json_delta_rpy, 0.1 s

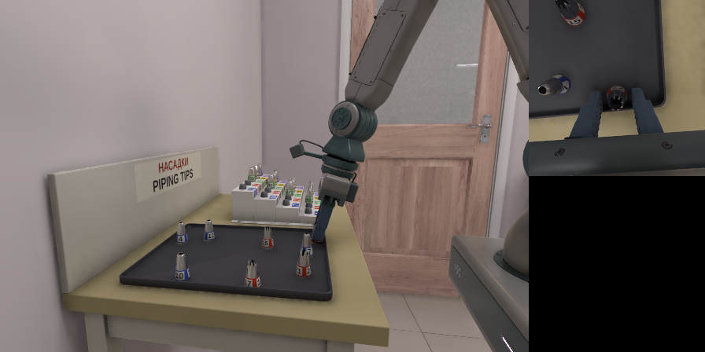R 412 -89 29, 26 4 -97, 14 -99 -1, 33. Camera 336 484 233, 31 -94 -16, -95 -32 -1

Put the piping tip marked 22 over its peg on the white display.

{"arm": {"position": {"x": -0.1, "y": 0.2, "z": -0.3}, "grip": 0.15}}
